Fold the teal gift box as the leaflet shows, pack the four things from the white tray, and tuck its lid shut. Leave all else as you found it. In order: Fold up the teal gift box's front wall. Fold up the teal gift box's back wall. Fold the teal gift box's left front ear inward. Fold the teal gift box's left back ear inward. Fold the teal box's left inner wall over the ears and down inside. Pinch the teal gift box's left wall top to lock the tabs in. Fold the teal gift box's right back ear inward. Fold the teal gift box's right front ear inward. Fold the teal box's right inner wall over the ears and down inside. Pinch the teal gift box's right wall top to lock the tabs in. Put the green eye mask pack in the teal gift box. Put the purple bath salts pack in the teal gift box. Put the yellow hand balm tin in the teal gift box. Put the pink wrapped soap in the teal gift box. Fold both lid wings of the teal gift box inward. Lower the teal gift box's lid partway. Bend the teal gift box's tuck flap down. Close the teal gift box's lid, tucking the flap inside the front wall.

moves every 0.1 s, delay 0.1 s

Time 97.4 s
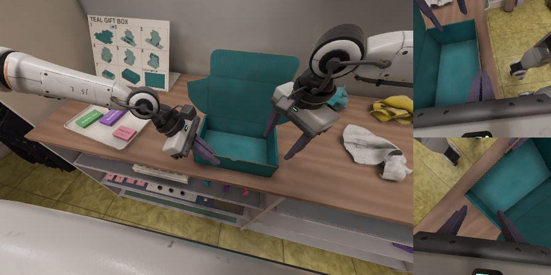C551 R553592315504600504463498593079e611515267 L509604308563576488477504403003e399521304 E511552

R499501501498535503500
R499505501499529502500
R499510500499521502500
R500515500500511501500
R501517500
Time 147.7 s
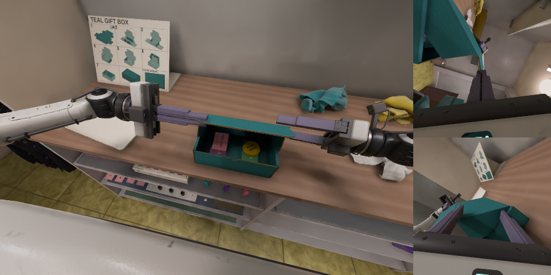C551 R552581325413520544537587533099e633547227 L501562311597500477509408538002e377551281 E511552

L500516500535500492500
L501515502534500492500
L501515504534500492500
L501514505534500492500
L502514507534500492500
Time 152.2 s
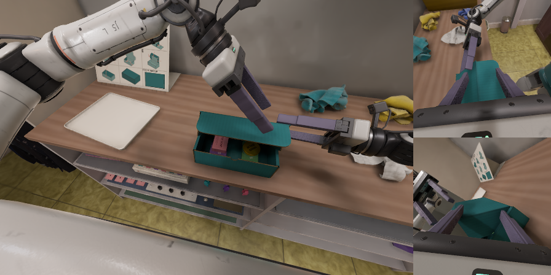C551 R552580325413520544537587533099e634546226 L535560312567571479477493403074e420534314 E511552

hold
L500501501
hold
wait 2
L501510501507500498500
L502521503515500496500e488505496
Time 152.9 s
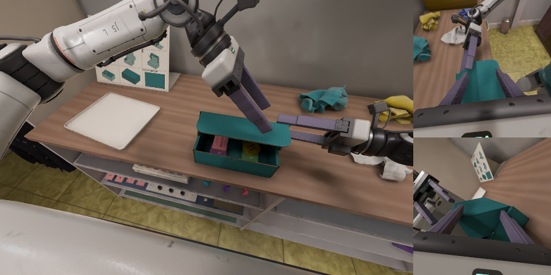C551 R552580325413520544537587533099e633546226 L535560312567571479477493403074e419535314 E511552

L502524506517501496500e488504496
L502524510514501497500
L503525513503500499500
L503526512492500502500
L501527506489500503500
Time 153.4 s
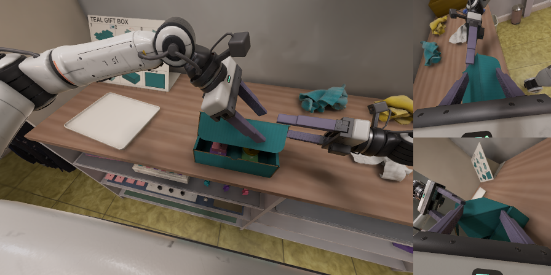C551 R552580325413520544537587533099e634546227 L536571316572569493477515404074e415538312 E511552

L499527499493499503500
L498525495505499500500
L498522493515500497500
L497523491518500497500
L497521490516500497500
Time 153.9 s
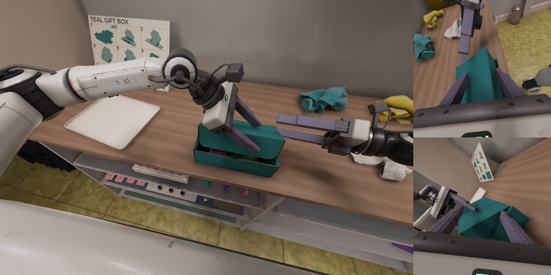C551 R552580325413520544537587533099e634546226 L536583315572569494477516404074e414544311 E511552

L498514492509500499500
hold
hold
hold
R515492491
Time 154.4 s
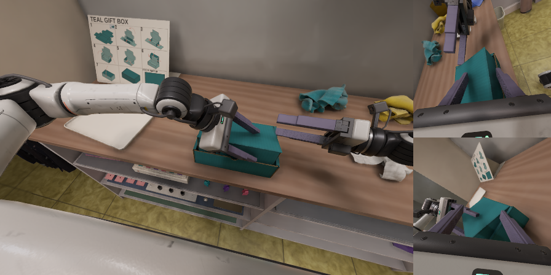C551 R552580325413520544537587533099e634546226 L535588312575566506478533408075e410547309 E511552

R530482481 L500504499
R537479474 L500505500492500503500
R537482471 L500506499485500504505
R538484471 L500507497483500505500
R536486472 L499509494482500505500
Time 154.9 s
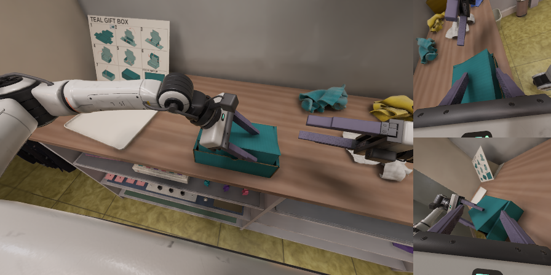C551 R566572314413521545538587532100e635539212 L535589312573568499477523405074e411547310 E511552

R522492483 L498512492482500505500
R507498495 L498515493484500505500
L499510496489500503500e505503501
L499505497
R500500500
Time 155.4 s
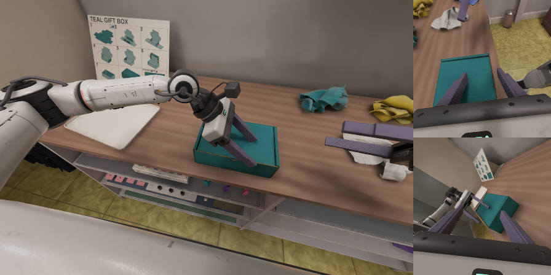C551 R576569306413521545537587532100e635536204 L535593309569570481477497403080e415549310 E511552

hold
hold
hold
L485490499
L469476500
L454473501
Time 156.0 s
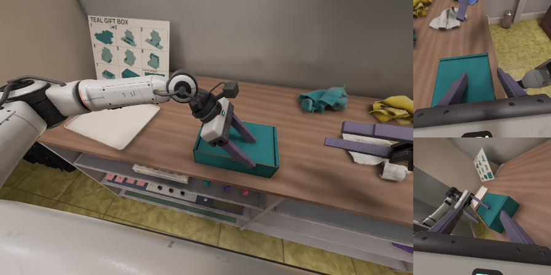C551 R576569306413521544537587532100e635536204 L532592309568570480477496403080e412548310 E511552

L444482501
L440486501
L439486501
L438486501
L438487501
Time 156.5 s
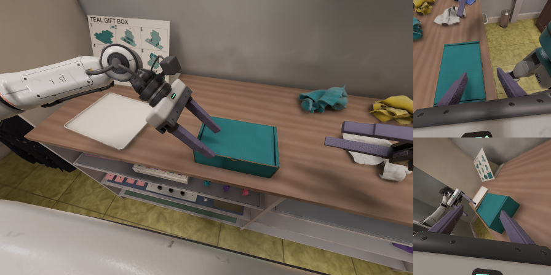C551 R576569306413521544537587532100e635536204 L503581310568570481477495403080e388543295 E511552

L439487501
L443487501
L465492501
L488498500
hold
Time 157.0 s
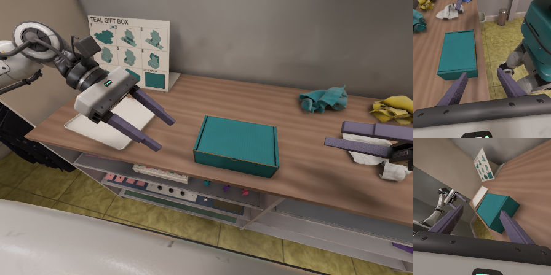C551 R576569307413521544537587532100e635536204 L474574311568570480477495403080e372538276 E511552

hold
hold
hold
hold
hold
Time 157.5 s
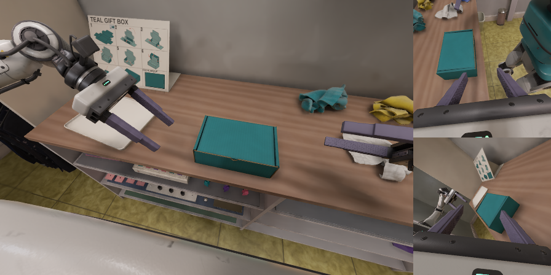C551 R576569306413521544537587532100e635536204 L473574311568570480477495403080e372538276 E511552

hold
hold
hold
hold
hold
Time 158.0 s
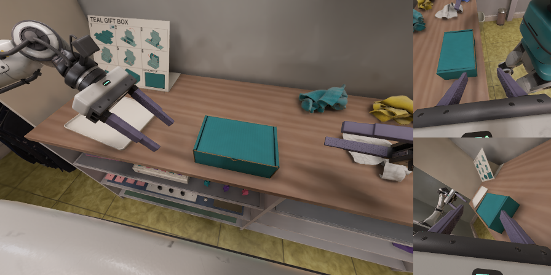C551 R576569306413521544537587532100e635536204 L473574311568570480477495403080e372538276 E511552

done
